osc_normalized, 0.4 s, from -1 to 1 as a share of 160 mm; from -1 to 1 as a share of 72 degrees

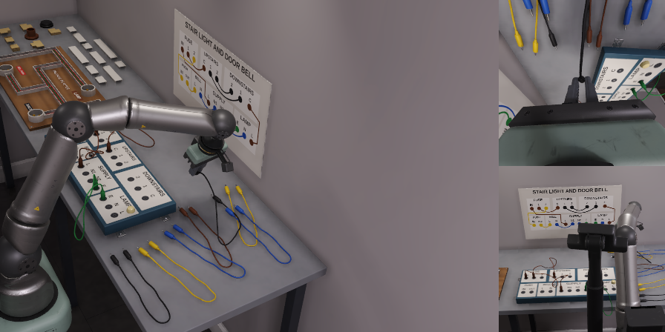R 553 6 132, -7 41 -91, -99 -16 0, 12. Base. Camera -151 -1177 1168, 49 64 -59, 83 -55 9

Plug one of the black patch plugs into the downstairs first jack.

[-0.272, 0.237, 0.088, -0.224, -0.036, -0.003, 1.00, 0.000, 0.000, 0.000]
